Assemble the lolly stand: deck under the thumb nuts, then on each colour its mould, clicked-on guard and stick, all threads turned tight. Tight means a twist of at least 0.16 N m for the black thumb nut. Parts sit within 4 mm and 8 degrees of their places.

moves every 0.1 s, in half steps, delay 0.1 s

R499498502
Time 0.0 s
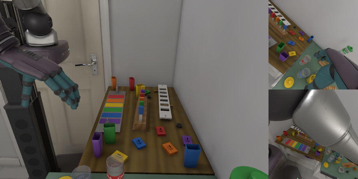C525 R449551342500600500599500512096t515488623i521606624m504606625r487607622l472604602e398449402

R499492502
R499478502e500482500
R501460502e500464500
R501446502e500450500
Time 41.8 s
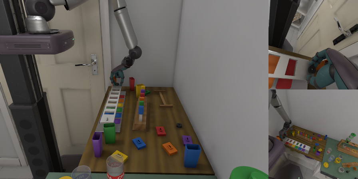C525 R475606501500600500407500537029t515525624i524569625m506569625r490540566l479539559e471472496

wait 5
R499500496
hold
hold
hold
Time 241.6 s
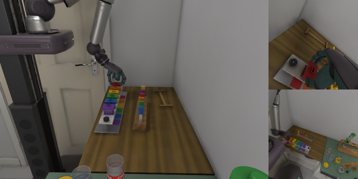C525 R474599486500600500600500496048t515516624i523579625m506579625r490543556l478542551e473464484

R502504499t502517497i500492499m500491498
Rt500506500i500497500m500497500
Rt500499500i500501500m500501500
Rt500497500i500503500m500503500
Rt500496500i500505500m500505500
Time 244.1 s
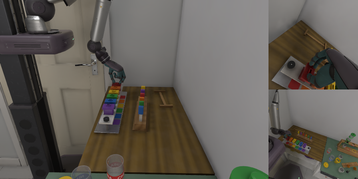C525 R476596486500600500600500496025t515528624i524567625m506567625r490540566l478539559e471460483

R499526498
R497530499
R499528496
Rm500502501
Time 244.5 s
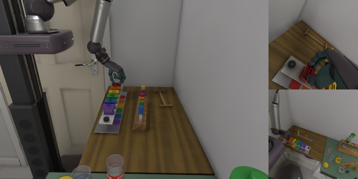C525 R476597486501600500600499496027t515525624i524567625m506567625r490540566l478539559e472461483

Rt501503500i499499500m500499500r500500499
Rt501509498i499496499m500496499r500500497l501501498
Rt502515497i499493499m500493498
R497520497t502513497i499494499m500495498l501500498
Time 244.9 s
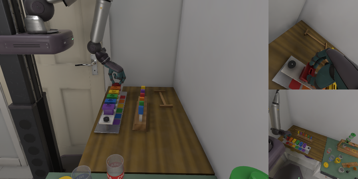C525 R476597486500600500600500496026t515526623i524568625m506565624r490540565l479539558e472461483

R499506496t501506500i500498500m500503501r500500501l500499500
R497492497t500494501i500503500m500510502r500500502l500500502
R497478497t500491501i500505500m500511502l500500502
R497458499500500500500t500490501i500506501m500507501
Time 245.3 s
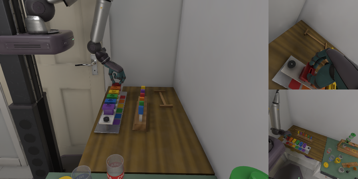C525 R476596486500600500600500496030t515525624i524570625m506570625r490540565l479539559e471460483

R497440499t500495501i500503501
R497436497
R497444497
R499462498t500501500
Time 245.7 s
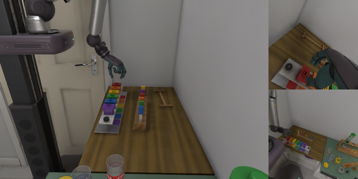C525 R475586486500600500600500496038t515520624i524573626m506573625r490540566l479539559e466451482

R499480498
hold
hold
hold
hold
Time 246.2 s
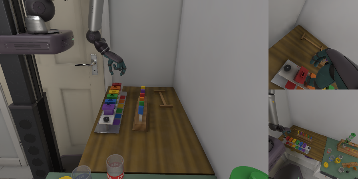C525 R476583486500600500600500496037t515521624i524573626m506573625r490540566l479539559e462445481

hold
R499500496
R498500494
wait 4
Rt500496501i500505501m500496498
Rt499487502i497515502m499483487
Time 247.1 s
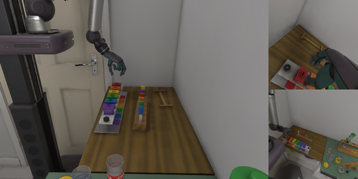C525 R476583485500600500600500496037t515521624i524573626m506573625r490540566l479539559e463445480

Rt500476501i494525500m499472467
Rt500473498i493525497m500477459
Rt500480497i494517496m501489466
Rt500490497m501497485
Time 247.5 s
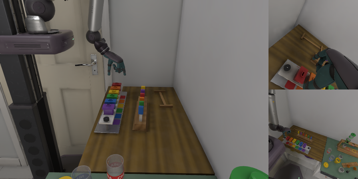C525 R476583485500600500600500496059t515498626i518598626m505545593r490540566l479539559e463445480

Rm501499494
Rm500501497
R499498498t500508501i500496501m500501497
R512490491t500518502i500488502
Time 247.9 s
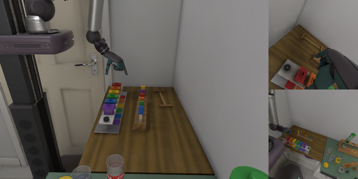C525 R476583485500600500600500496071t515489623i515605624m506543575r490540566l479539559e463445480

R528480483t500517501i500488501
R560476466500502500500t500514500i500493499
R591482452500504500500t500512500
R614494440t500514500i500493499
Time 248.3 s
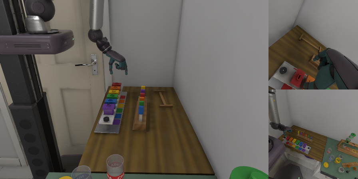C525 R480581483500600500600500496045t515507624i515590626m506544574r490540566l479539559e461442477

R623506435500504500500t500513500i500489500
R620522434500504500500i500488500
R612536439500504500500t500501500i500488500
R582544453t500501500i500495500
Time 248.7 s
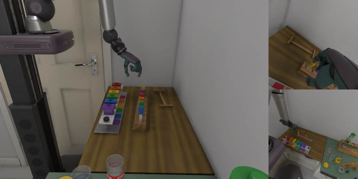C525 R504582471500600500600500493024t515522624i515578625m506544574r490540566l479539559e466445465

R550546470t500501500i500495500
R520532486501502497500t500501500
R507516495t501508498i501490498m500500498r500501499l500500499
Rt500503499i500496499m500500499r500501500l501500500
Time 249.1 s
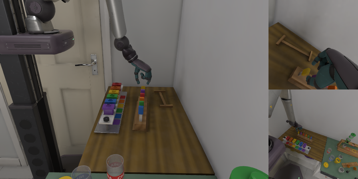C525 R514589466500600500600500492020t515523624i515572625m506544574r490540566l479539559e471451462

Rt501510498i501490498m500500498r500500499l500500499
Rt500500501i500499500m500500501r500500501l500500501
R497500499t500495501i499504501
R497510499m500500502
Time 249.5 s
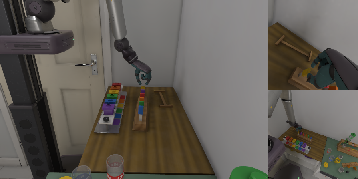C525 R514590466500600500600500491010t516529623i516565624m506543573r490540565l478539559e471452462

R498524501500502500500
R498532501
R498532501
R497522499
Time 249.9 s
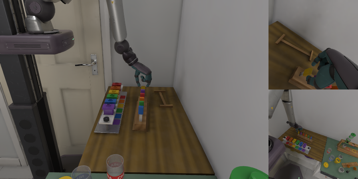C525 R514593466500600500600500490019t515523624i515570625m506543574r490540566l478539560e473455462

R497512499500500500500
hold
hold
R497500499
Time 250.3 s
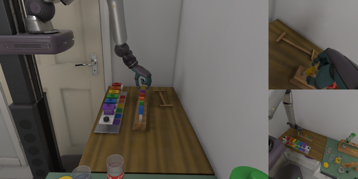C525 R514596466500600500600500490019t515523624i515570625m506543574r490540566l478539560e474458462

Rt500510500i501490500
Rt500503500i500497500
Rt500502500i500498500
Rt500503500i500495500
Rt500503500i500496500
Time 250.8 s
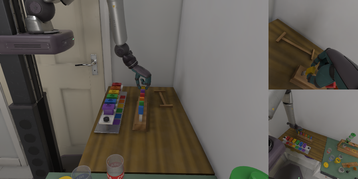C525 R514596466500600500600500490012t515527624i516566625m506543574r490540566l478539560e474458462

Rt500504500i500495500
Rt500503499i500496499
Rt500508498i501491497m500500497r500500498l501500498
Rt501513496i502486495r500500497
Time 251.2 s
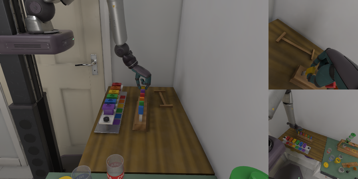C525 R514596466500600500600500490009t515529624i515563626m506543574r490540566l478539560e474458462

Rt501514496m500500497l501500497
R499490498t501515496i502487496m500500497r500500497
R497474499m500500497r500500497l501500498
R497454499m500500497r500500497l500500498
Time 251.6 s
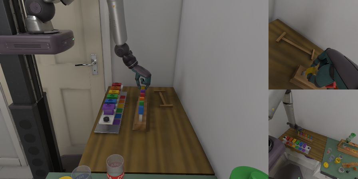C525 R514596466500600500600500490008t515529624i515561625m506544571r490540563l479539557e474458462

R497436499m500500497r500500497l500500498
R490422497
R474410495m500500497r500501497l500501498
R447408491499498503500
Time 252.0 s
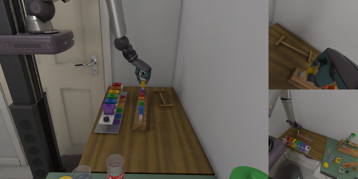C525 R513584466500600500600500490008t515530624i515562625m507544567r490540559l479539554e466445463

R417416485499496503500m500500497l500501498
R393434479
R379452476499496503500m500501498r500501499l500501499
R375470478
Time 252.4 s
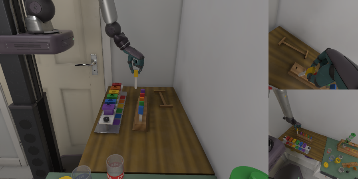C525 R501571464499600499600501492008t515530624i515562625m507544564r490541557l478541552e455433461

R375486478499496503500
R391502480r499501499l500501499e493496471
R421518486
R454522492
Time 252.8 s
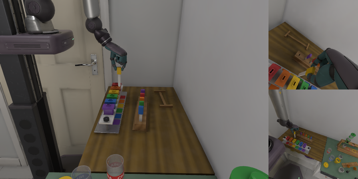C525 R479568460498600499600501494009t515530624i515562625m507545563r490542556l478542551e449428457

R480516497
hold
hold
R497500499
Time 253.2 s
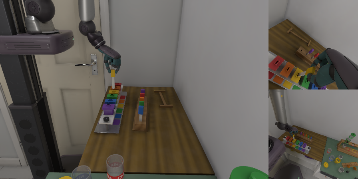C525 R474571459498600499600502494009t515530624i515562625m507545563r490542556l478542551e453431455

hold
R497502499
R498506501497502499500
R499510503497502497500
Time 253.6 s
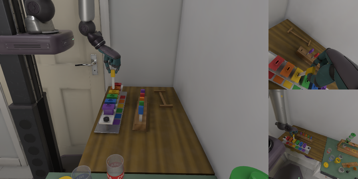C525 R474571459498600499600502494009t515530624i515562625m507545563r490542556l478542551e453432455

R499514503
R498514501
hold
hold
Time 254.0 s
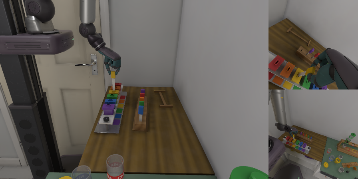C525 R474574460499600497600501493009t515530624i515562625m507545563r490542556l478542551e457435456

hold
R497520499
R497542499
R497566499
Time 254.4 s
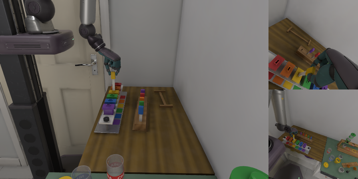C525 R474574460499600497600500493009t515530624i515562625m507545563r490542556l478542551e458436456

R499574498
R497568499
R497552499
R497528499
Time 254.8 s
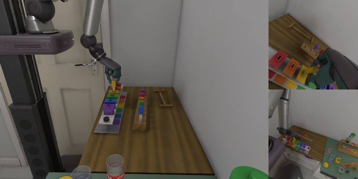C525 R474588460499600497600501493009t515530624i515562625m507545563r490542556l478542551e472453456

hold
hold
R497500499
hold
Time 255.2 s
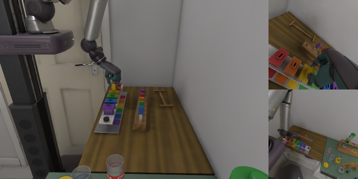C525 R474590460499600497600501493009t515530624i515562625m507545563r490542556l478542551e473455456

Rt502511497i502490497
Rt500504499i500496499
R497498499t500499500i500501500
Rt500497500i500503500
R499494498t500495500i500505500
R499478498t500494500i500507500m500498503r500500503l501498503
R502460495t500496500m500499507r500499504l501497504
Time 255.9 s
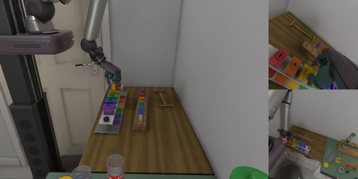C525 R474590460499600497600501493013t515527624i515565625m507545563r490542556l478542551e473455456

R517448483t500499500i500503500m500498508r500498507l500499504
R540448465502502499500m500500506r500500504l500499502
R573462444m500500505r500500504l500500502
R598478425502502499500m500500502r500500502
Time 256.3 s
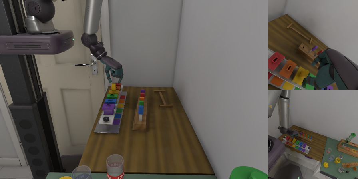C525 R477582458499600497600500493019t515523624i515571626m507543571r490541562l478540555e466445454

R608496415502502499500m500501502r500500502l501500502
R610510412502504499500r500500502
R605524416l500500502
R597536424502502499500r500499501l500500502
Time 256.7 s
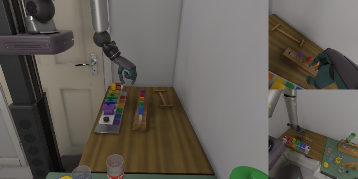C525 R498581442499600499600500491019t515523624i515571626m507544574r490541565l479540558e462443441

R571542444
R542542464502502499500
R518530485
hold
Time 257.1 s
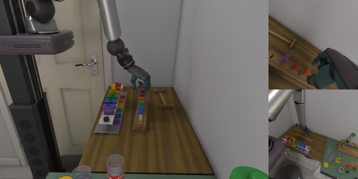C525 R510588433499600500600501490019t515524624i515571626m507544574r490540566l478540559e466450434

hold
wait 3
R498498501
R499498503
hold
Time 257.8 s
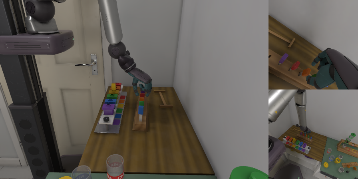C525 R511590432499600500599501490019t515524624i515571626m507544574r490540566l478540559e467452433

hold
hold
R497512499499498498500
R497526499
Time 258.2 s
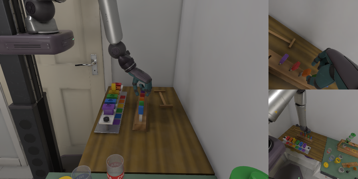C525 R511590432500600500599500490019t515524624i515571626m507544574r490540566l478540559e467452434

R497534499
R498532501500498500500
R498522501
Rt500506500i500493500
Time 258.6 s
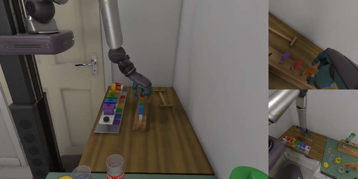C525 R511595432500600500600500491019t515524624i515571626m507544574r490540566l478540559e469456433

R496504500t500502500i500497500
Rt501507499i501493499m500500499r500500499l501500499
Rt500504500i500494500m499500500r500500501l501499500
Ri500495500r500500501
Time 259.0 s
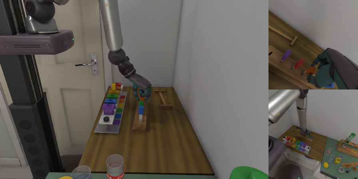C525 R511597432500600500600500491011t515529624i516565625m507544574r490540565l479540559e470458432

Rt500499500i500499500
Rt501506498i501495498m500500499r500500498l500500499
Rt501512496i501490496m500500497r500500497l500500497
R500496500t501513496i501488496r500500497l501500497
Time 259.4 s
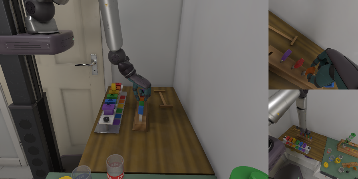C525 R511597432500600500600500491009t515529624i516563625m506544573r490540565l479539559e470458432

R500476500t501513496i502487496m500500497r500500497l501501497
R498454501t501513497m500500497r500500497
R496430501m500500497r500500497l500500498
R491416506m500500497r500500497l500500498
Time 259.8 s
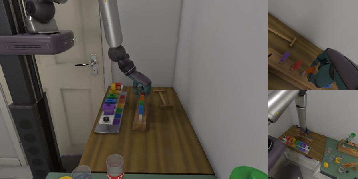C525 R511590432500600500600500491008t515530624i516562625m506544569r490540561l479540555e467452433

R470406529
R447404557500498500500m500500497r500501497l500501498
R424418586501498502500
R410436600499498503500m500500497l500501498
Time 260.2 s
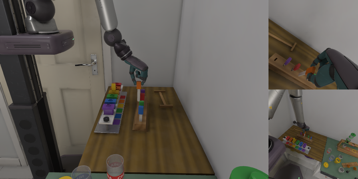C525 R505575439500600500600500492008t515530624i516562625m506544566r490540558l479540553e459440438

R401458610499498503500m500500497r500501499
R397472611499498503500
R397486611499498503500
R403498604m500501500r499501499l500501500
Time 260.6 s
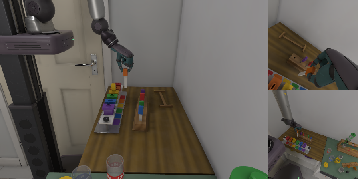C525 R488568458499600499600501493008t515531624i516562625m506544563r490541557l478541551e450429455

R422512580
R448522553500498500500
R473520525
hold
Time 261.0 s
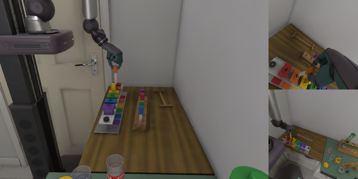C525 R475570473499600498600501494008t515531624i516562625m506545563r490542556l478542551e451431471

R496502500501500502500
hold
hold
R499504498497502499500
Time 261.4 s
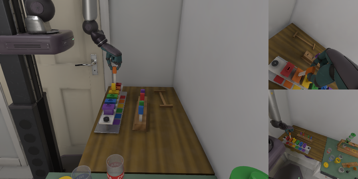C525 R474571473498600499600502494008t515531624i516562625m506545563r490542556l478542551e451431471

R499508496496504495500
R497514497
R497514497
R497510499
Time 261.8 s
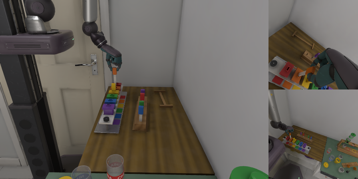C525 R474573473500600497600500492008t515531624i516562625m506545563r490542556l478542551e453433473

hold
hold
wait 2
R499500496
hold
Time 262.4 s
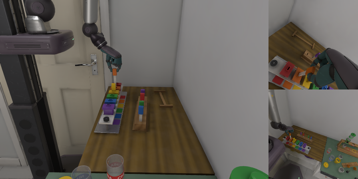C525 R474574473500600497600500492008t515531624i516562625m506545563r490542556l478542551e455435474

R498500494
hold
hold
hold
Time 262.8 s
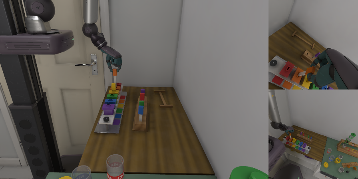C525 R474574472500600497600500492008t515531624i516562625m506545563r490542556l478542551e455435473

R497520499
R497542499
R497566499
R499574498e571588507
